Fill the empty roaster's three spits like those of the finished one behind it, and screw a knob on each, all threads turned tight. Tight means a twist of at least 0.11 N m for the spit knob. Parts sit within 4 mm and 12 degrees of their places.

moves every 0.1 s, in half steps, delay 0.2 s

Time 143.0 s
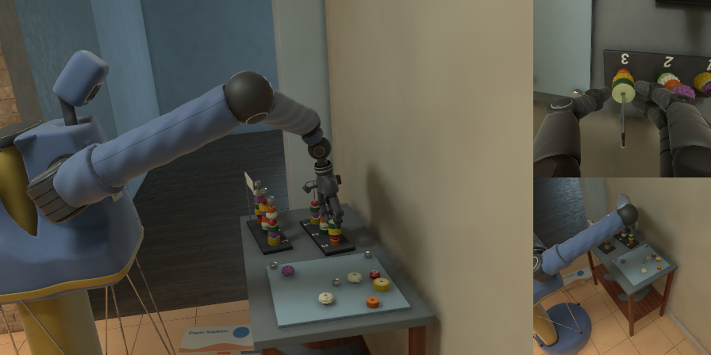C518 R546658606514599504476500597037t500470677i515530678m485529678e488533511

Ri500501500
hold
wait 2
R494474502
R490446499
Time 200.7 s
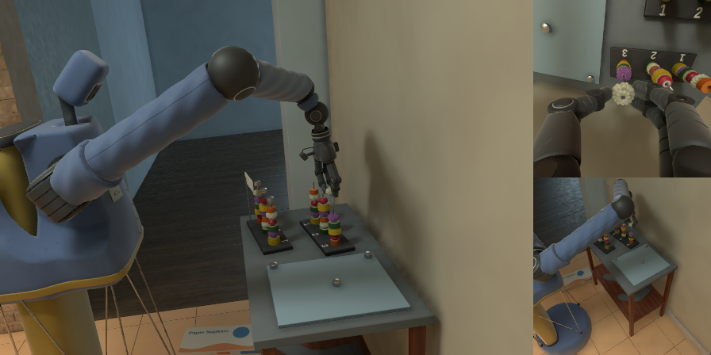C518 R545629606513599503475500597031t500473676i515526678m485526678e480518509

R498518504
R500520504
R500518504
R498520502
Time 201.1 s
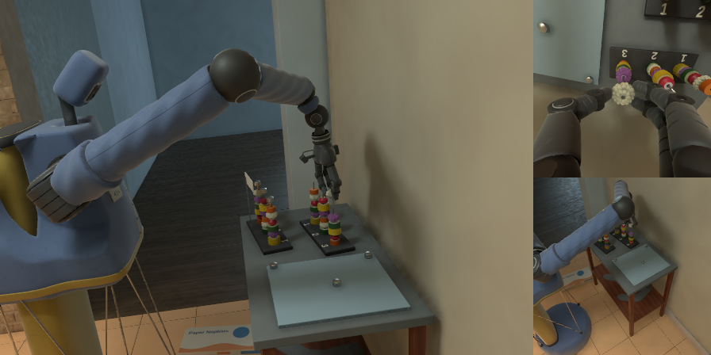C518 R545633606513599503475500597031t500473676i515526678m485526678e481520509

R496528502
R498540502
R498548502e514528503
R498540502
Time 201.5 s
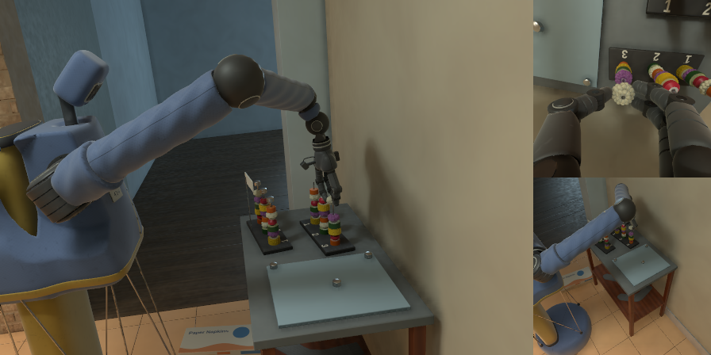C518 R545639606513599503475500597031t500473676i515526678m485526678e483523509

R496524502t500507498i500495499m500496499
R496510502t500502500i500498500m500499500
Rt500499500i500501500m500501500
Rt500498500i500502500m500502500
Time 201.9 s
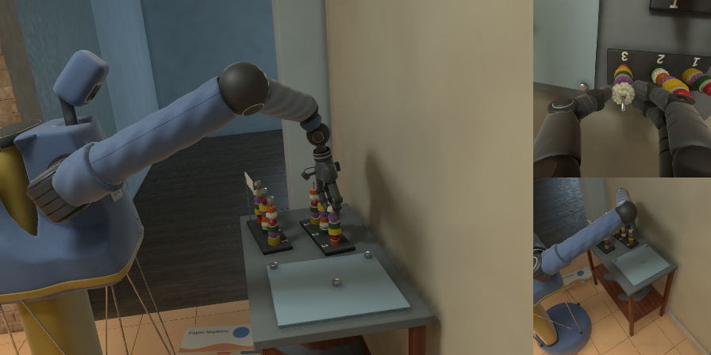C518 R545647606513599503475500597031t500473676i515526678m485526678e485528510

Rt500497500i500503500m500503500
Rt500496500i500504500m500504500
Rt500495500i500505500m500505500
hold
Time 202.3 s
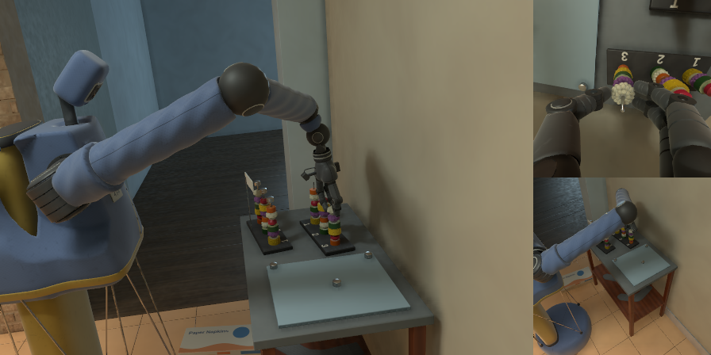C518 R545647606513599503475500597037t500470677i515529678m485529678e485528510

hold
hold
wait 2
R494476502
R490452499
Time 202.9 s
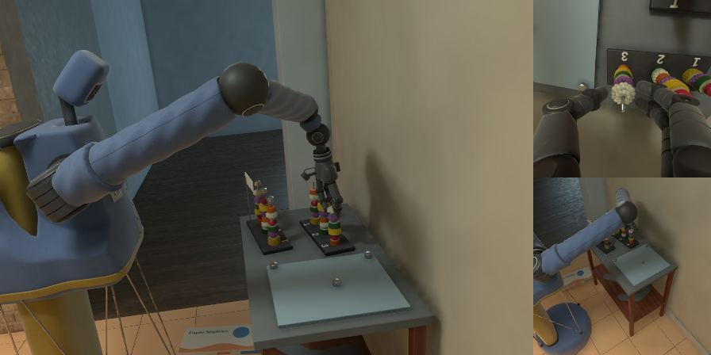C518 R545647606513599503475500597046t500465677i515533678m485533678e485528510

R486426499
R486414497t500504500i500496500m500496500e476456494
R501422486498492500500t500503499i500498499m500498499e478460494
R520446471498484502500t500503500i500497500m500497500e485476491
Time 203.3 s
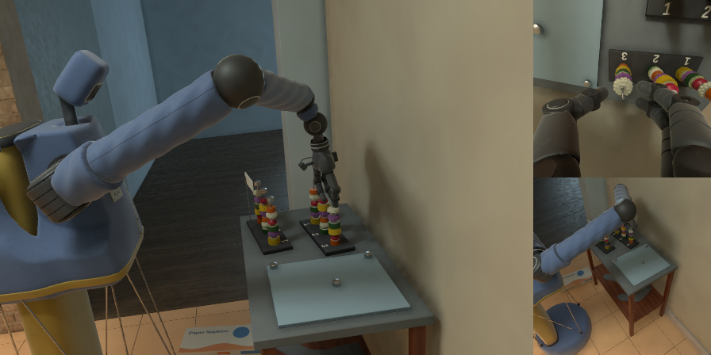C518 R544635605514599504475500597045t500465677i515533678m485533678e483523508

R537478460498478506500t500502500i500498500e495494492
R545502457496474506500t500505499i500496500m500496500
R541522465496472504500t500501500i500499500m500499500
R530532474498472504500t500499500i500501500
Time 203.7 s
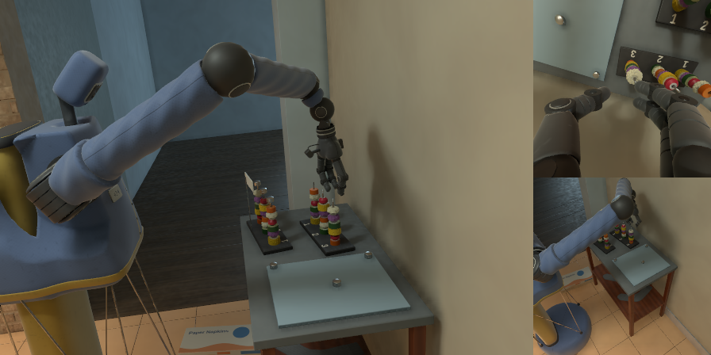C518 R549626598511599504462501593038t500469676i515529678m485530678e478516506

R528548474496470504500
R530560472496468502500
R530568470496466504500e519534511
R532568468496466504500e519532517
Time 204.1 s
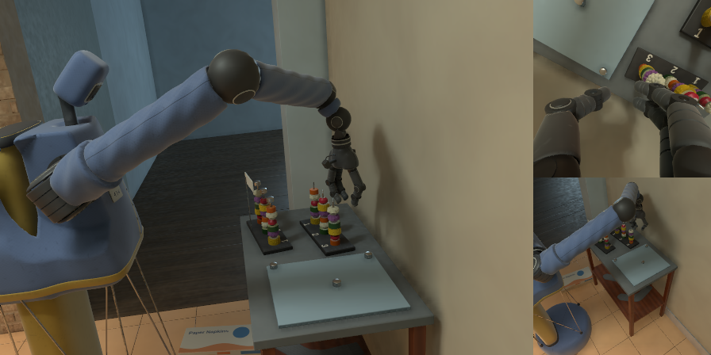C518 R557636591506600503442501581037t500470676i515529678m485529678e481520506

R532568470496466504500e525552512
R532568470496466504500e530566506
R528562472496470502500e528564508
R524554478498474502500e524560506
